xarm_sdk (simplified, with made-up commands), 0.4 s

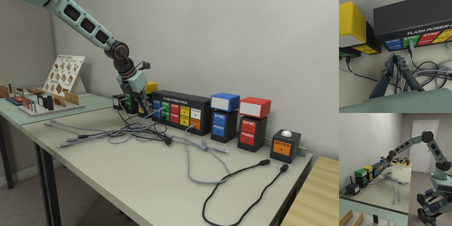R 716 112 74, 54 7 -84, 11 -99 -1, 13. Base. Camera 115 -565 312, 71 65 -27, 68 -74 2
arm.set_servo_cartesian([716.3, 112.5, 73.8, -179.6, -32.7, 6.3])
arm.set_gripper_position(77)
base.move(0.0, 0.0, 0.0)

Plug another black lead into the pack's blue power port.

arm.set_servo_cartesian([729.8, 110.2, 52.1, -180.0, -33.1, 0.4])
arm.set_gripper_position(0)
